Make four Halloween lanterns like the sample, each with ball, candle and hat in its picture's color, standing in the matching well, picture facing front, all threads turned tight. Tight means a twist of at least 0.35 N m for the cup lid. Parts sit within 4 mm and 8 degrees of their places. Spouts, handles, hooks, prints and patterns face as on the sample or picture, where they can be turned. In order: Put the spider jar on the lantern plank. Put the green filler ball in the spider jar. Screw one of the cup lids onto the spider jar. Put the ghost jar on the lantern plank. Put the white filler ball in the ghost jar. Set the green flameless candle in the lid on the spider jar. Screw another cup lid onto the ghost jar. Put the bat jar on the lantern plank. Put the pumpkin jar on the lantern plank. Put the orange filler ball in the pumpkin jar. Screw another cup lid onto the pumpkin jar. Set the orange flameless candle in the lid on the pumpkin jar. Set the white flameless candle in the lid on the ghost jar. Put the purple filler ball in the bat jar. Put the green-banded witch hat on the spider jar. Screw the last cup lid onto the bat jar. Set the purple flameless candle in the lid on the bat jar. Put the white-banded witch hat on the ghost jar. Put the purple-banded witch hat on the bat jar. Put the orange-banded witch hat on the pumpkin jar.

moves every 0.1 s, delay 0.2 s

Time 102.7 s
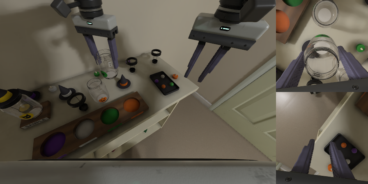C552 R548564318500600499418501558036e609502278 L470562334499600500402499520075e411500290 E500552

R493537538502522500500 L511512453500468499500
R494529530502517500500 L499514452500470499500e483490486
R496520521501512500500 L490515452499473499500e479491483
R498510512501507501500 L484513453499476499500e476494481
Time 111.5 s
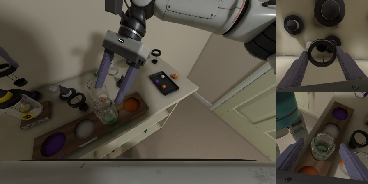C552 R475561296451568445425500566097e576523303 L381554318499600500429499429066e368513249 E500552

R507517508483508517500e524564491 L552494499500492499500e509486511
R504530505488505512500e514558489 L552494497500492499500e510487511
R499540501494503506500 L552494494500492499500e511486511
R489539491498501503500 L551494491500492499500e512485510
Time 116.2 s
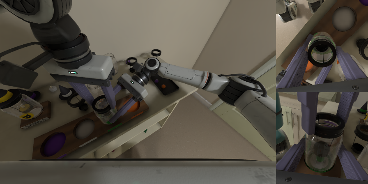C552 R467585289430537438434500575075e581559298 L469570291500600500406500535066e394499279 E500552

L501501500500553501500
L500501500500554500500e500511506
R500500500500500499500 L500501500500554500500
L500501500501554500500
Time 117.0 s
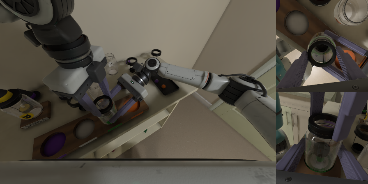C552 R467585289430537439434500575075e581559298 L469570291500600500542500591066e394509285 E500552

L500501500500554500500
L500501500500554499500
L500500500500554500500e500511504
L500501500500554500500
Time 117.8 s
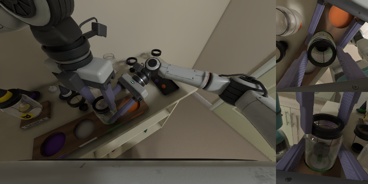C552 R467585290430537439434500576075e582559298 L469571291500600500591500459066e395519288 E500552

L501500500500507500506
hold
hold
hold
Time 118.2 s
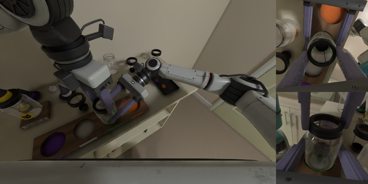C552 R467585290429537440435500576075e582559298 L468571291500600500585500448065e395520289 E500552

hold
hold
hold
R500500499500498500518 L501500500500501500510
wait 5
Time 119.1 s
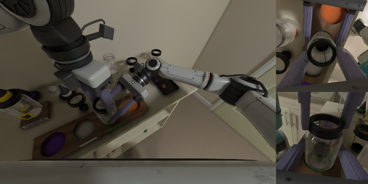C552 R467585290430537439435500576081e582559298 L469571291500600500585500448065e395520289 E500552

hold
hold
hold
hold
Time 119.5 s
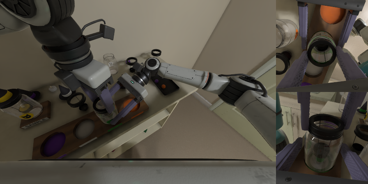C552 R467585289430537439434500575093e581559298 L469571291500600500585500447074e396520289 E500552

R503498503 L500494500
R510495508 L500484500e500487497
R520491516501500499500 L499476506500491500500e500476493
R529488523501499498500 L498473515500475500500e499474491
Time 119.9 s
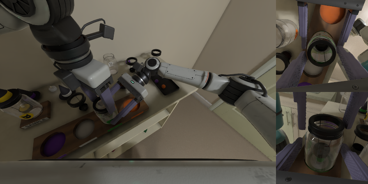C552 R467585290430537438434500575093e581559298 L469570291500600500585500447075e396520289 E500552

R535488527504497495500 L497480522500462500519e501482494
R540492528508494491500 L496492527500455500500e501491497
R543496529511492488500 L496500529500452500500e500494498
R545498529513491486500 L496503529501452500500e501495499
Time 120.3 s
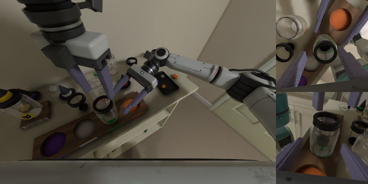C552 R479580299433542438432500574093e586553299 L468560297500600500598500479075e396510286 E500552

R547499529515490486500 L496503529501452500500e503495500
R547500529516489486500 L497502529501451500500e504495500
R546500530517490486500 L496502529501451500500e506494501
R546499530518490486500 L496503528500452500500e506495502
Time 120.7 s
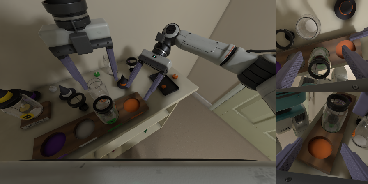C552 R499579312451564441423500564093e586540301 L466560310500600500586500550094e396508285 E500552

R547498531518489487500 L497503528500452500500e507496503
R547498531518489488500 L496503529501451500500e509496504
R546498532519490489500 L496502529501451501500e510496504
R545497532519490490500 L496502528501451500500e511496505
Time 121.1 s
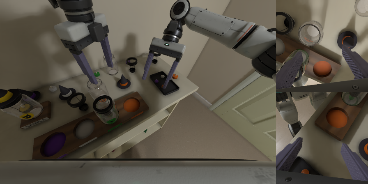C552 R522578328477588458413501550093e587527300 L464562324500600500519500598094e400505287 E500552

R544496532519490491500 L497502528501452500500e512496505
R543495532519490491500 L496502529500452500500e514497506
R537496528517492493500 L496503529500451500500e515498507
R527497521512494495500 L496503529501451500500e515498507
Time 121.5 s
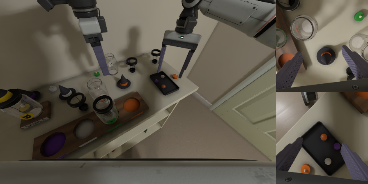C552 R542576342495598484407501536093e594521296 L462562337500600500447500585094e406504289 E500552

R516498512507497497500 L497502528501452500500e516499507
R506499505503499499500 L496502528500452500500e519500508
L496503529500451501500e522502508
L496503529501451501500e523504509
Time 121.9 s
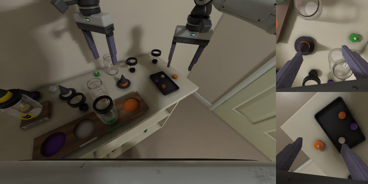C552 R552575350501600499404502529093e598520294 L460563348500600499406500534094e411504292 E500552

L497503528501452500500e524505509
L496502528501453500500e527507509
L497502525501459500500e527509509
L498502519501469500500
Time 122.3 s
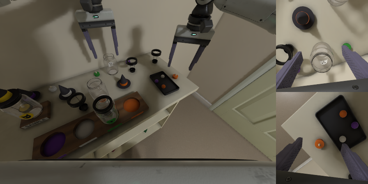C552 R552575350502600500404502529093e598520294 L458565362500600499412500453094e426506297 E500552

L498501511501481500500
L499500505501492500500
hold
hold
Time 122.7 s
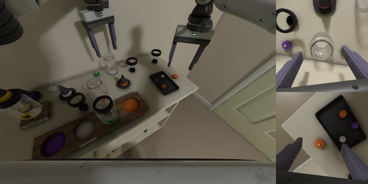C552 R552575350502600499404502529093e598520294 L457565369501600499438500421094e432509299 E500552

L499512501
L498525501500500501500
L499536501
L500541501
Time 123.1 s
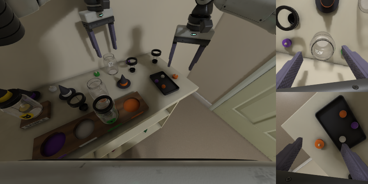C552 R552575350501600499404502529093e598520294 L457569370500600500438500421094e430511300 E500552

L500534500e492510501
L500521500500501500460
L500508500501500500460
L500502500501500500460
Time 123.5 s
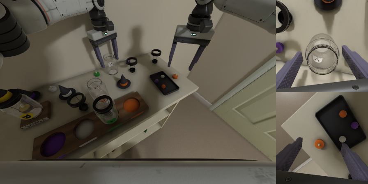C552 R552575350501600499404502529093e598520294 L457584370499600499438499421094e428516301 E500552

L500500500500500500500
L500500500500500500460
L501500500500500500490
R500501500500501500460 L500498500500500500490
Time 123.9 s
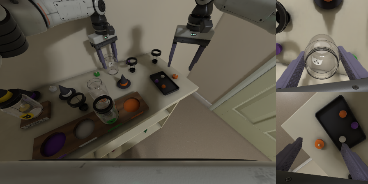C552 R552575350501600499404502529093e598520294 L457586370499600500438500421075e427516301 E500552

R500503500501507501460 L500490500499500500490
R500506500501515501460 L500479498500501500500
R500509500501525501500 L500466493500507500500
R500512499500533500500 L499458486500515500500
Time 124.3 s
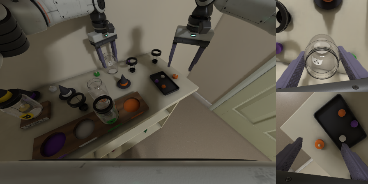C552 R552576350501600500408500540093e599521293 L457581369499600500438500422075e427514300 E500552

R500514499500537500500 L499460473500527500500e476473486
R499514500500536500500 L498467462500538500500e466474481
R499510500500529500500 L497472456499544500500e465480480
R500506500500520500463 L498474455498546500500e468486480
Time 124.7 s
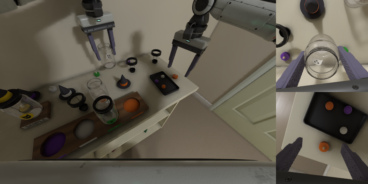C552 R552582350501600500441501581074e600523293 L457565359499600501412500452075e417504294 E500552

R500503500501510501500 L499476455498546500500e471490481
L498478455499546500500e473493482
R500500500500500500500 L498484455499546500500e475497483
L498489455499546500500e477500485
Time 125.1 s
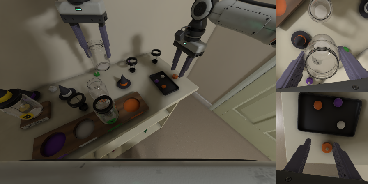C552 R552584350500600500458499591051e600524293 L456554339500600501402499520075e404498285 E500552

R500500500 L498493455498546500500e478503486
L498495455499546500500e480504487
L498496454499546500500e482506488
L498496455499545500500e484506489
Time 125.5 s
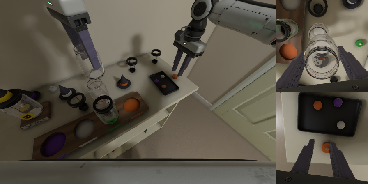C552 R552584350500600500458500591037e600524293 L455550319500600501439499579075e393499278 E500552

L499496455499546500500e486506490
L499496455499546501500e488505491
L498497456499545501500e490505492
L498497458498542500500e491505493
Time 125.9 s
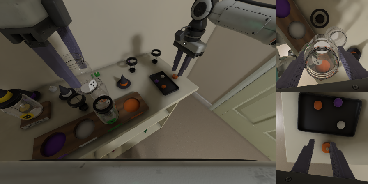C552 R552584350500600500458500591037e600524293 L455548301500600502496498600075e388501274 E500552

L499498467498534500500e494504496
L500499477499523500500e497502498
L500499488499512500500
hold
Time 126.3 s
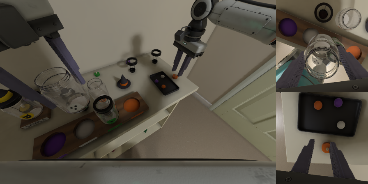C552 R552584350500600500458500591037e600524293 L454547284500600501553499585075e384503270 E500552

hold
L501500500
B500500501
B500500511
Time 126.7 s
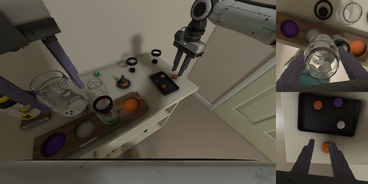C552 R552584350500600500458500591037e600524293 L454547283500600500556500583075e384503270 E500552

B500500527
R498500500 B500500539
L498500500 B500500539
B500500526
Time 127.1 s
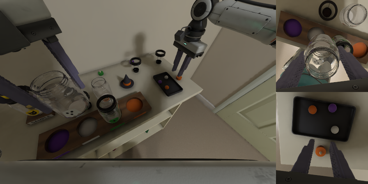C552 R552584350500600500458500591037e601524292 L454547283500600500556500583075e384503272 E500552

hold
R503500500 L502499500
hold
hold
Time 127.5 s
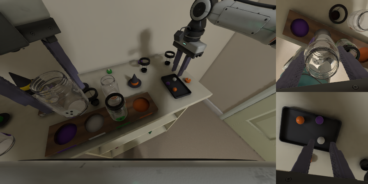C552 R552584350500600500458500591037e600524294 L454548283501600500556499583075e383504270 E500552

hold
R502500500 L500512500
R504499500 L501526501
L501541501
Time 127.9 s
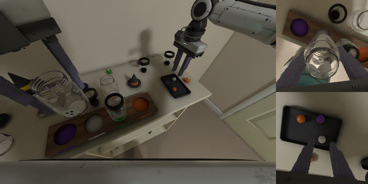C552 R552584350500600500458500591037e601524293 L454550283500600501556499583075e383504271 E500552

L500550501
L500544501e495517502
L501531501
L501515500
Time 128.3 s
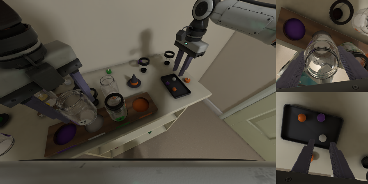C552 R553584350500600500458500591037e601524293 L454569284500600500556500583075e381513272 E500552

hold
hold
hold
hold
R498508499 L499507499500499501500
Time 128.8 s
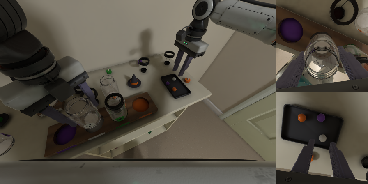C552 R553584350500600500458500591037e601524293 L454573284500600500556499583075e380514273 E500552

R497516499 L499515499500498501500
R498522500 L500518499
R499523501 L500517499
R500519500 L500514500
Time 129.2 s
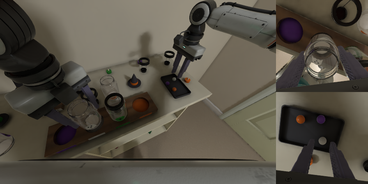C552 R552590350500600500458500591037e601526293 L454578284499600500554500584075e380516273 E500552

R500513500500500500483 L500511500500500500511
L500506500
R500502500
hold
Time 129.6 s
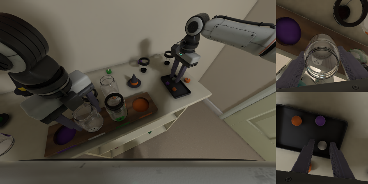C552 R552596350500600500458500591037e601529294 L454583284499600500554500584075e380519274 E500552

hold
hold
R500499500500500500497
hold
